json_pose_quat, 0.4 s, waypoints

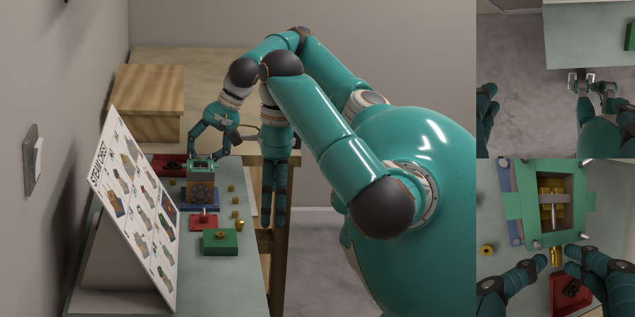R 480 -217 88, 40 4 -91, 91 10 40, 18, tips 0 -18 145, 12 18 146, -12 17 147. L 316 310 220, 0 -1 -100, 0 -100 1, 126, tips 0 75 145, 12 -74 147, -12 -74 147. Camera 350 1574 792, 2 -93 -36, -100 -4 4
{"right": {"position": [0.480, -0.217, 0.088], "rotation": [0.138, 0.654, 0.728, 0.154], "gripper": 0.018, "thumb": [0.000, -0.018, 0.145], "index": [0.012, 0.018, 0.146], "middle": [-0.012, 0.017, 0.147]}, "left": {"position": [0.316, 0.310, 0.220], "rotation": [0.003, 1.000, 0.000, 0.001], "gripper": 0.126, "thumb": [0.000, 0.075, 0.145], "index": [0.012, -0.074, 0.147], "middle": [-0.012, -0.074, 0.147]}}

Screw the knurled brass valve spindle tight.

{"right": {"position": [0.481, -0.216, 0.088], "gripper": 0.007, "thumb": [0.000, -0.014, 0.145], "index": [0.012, 0.013, 0.146], "middle": [-0.012, 0.009, 0.147]}, "left": {"rotation": [0.000, 1.000, 0.001, 0.000]}}
